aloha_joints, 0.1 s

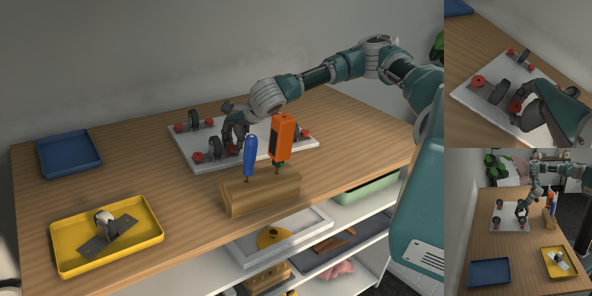R joints 91 57 -105 115 47 -74 98, 549 -212 38, 3 8 -100, 87 -48 -1, 29, tips 15 25 124, 24 69 125, 6 70 125, -10 40 58, -22 40 52. Torso joints 608. Base. Camera 128 501 557, 46 -71 -54, -83 -55 3
[1.586, 1.002, -1.826, 2.005, 0.813, -1.293, 1.718, 0.30, 0.015, 0.025, 0.124, 0.024, 0.069, 0.125, 0.006, 0.070, 0.125, -0.010, 0.040, 0.058, -0.022, 0.040, 0.052, 0.608, 0.000, 0.000, 0.000]

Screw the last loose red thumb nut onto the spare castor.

[1.591, 1.117, -1.833, 1.980, 0.913, -0.950, 1.217, 0.32, 0.015, 0.026, 0.124, 0.024, 0.068, 0.125, 0.006, 0.068, 0.126, -0.010, 0.041, 0.064, -0.021, 0.039, 0.058, 0.608, 0.000, 0.000, 0.000]
